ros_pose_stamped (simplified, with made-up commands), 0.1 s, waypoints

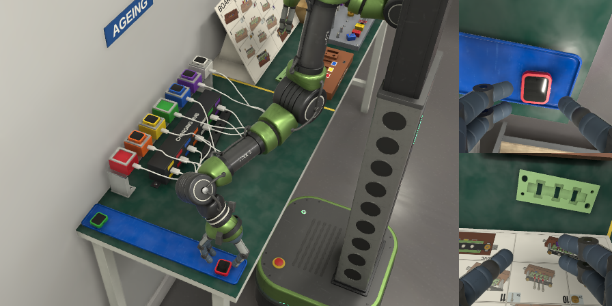R 335 -288 158, 8 1 -100, -15 99 0, 46, tips 0 -32 146, 12 31 147, -12 31 147. L 157 589 51, 0 7 -100, -99 -11 -1, 46, tips 0 32 146, 12 -31 147, -12 -31 147. Base. Camera -214 1330 1292, 30 -63 -72, -90 -43 0
right_pose: {position: {x: 0.3354, y: -0.2879, z: 0.1576}, orientation: {x: -0.073, y: 0.997, z: 0.004, w: 0.038}}
right_gripper: {position: 0.0458}
right_thumb: {thumb_x: 0.0000, thumb_y: -0.0319, thumb_z: 0.1460}
right_index: {index_x: 0.0115, index_y: 0.0312, index_z: 0.1469}
right_middle: {middle_x: -0.0115, middle_y: 0.0309, middle_z: 0.1466}
left_pose: {position: {x: 0.1568, y: 0.5891, z: 0.0514}, orientation: {x: -0.744, y: 0.667, z: 0.025, w: 0.026}}
left_gripper: {position: 0.0463}
left_thumb: {thumb_x: 0.0000, thumb_y: 0.0322, thumb_z: 0.1458}
left_index: {index_x: 0.0115, index_y: -0.0310, index_z: 0.1469}
left_middle: {middle_x: -0.0115, middle_y: -0.0314, middle_z: 0.1470}
base: {forward: 0.0000, left: 0.0000, turn_left: 0.000}

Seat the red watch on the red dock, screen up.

right_pose: {position: {x: 0.3350, y: -0.2880, z: 0.1575}, orientation: {x: -0.075, y: 0.997, z: 0.004, w: 0.038}}
right_gripper: {position: 0.0456}
right_thumb: {thumb_x: 0.0000, thumb_y: -0.0317, thumb_z: 0.1460}
right_index: {index_x: 0.0115, index_y: 0.0310, index_z: 0.1469}
right_middle: {middle_x: -0.0115, middle_y: 0.0302, middle_z: 0.1465}
left_pose: {position: {x: 0.1565, y: 0.5902, z: 0.0249}, orientation: {x: -0.742, y: 0.669, z: 0.026, w: 0.027}}
left_gripper: {position: 0.0466}
left_thumb: {thumb_x: 0.0000, thumb_y: 0.0323, thumb_z: 0.1458}
left_index: {index_x: 0.0115, index_y: -0.0312, index_z: 0.1469}
left_middle: {middle_x: -0.0115, middle_y: -0.0309, middle_z: 0.1469}
base: {forward: -0.0002, left: 0.0000, turn_left: 0.000}
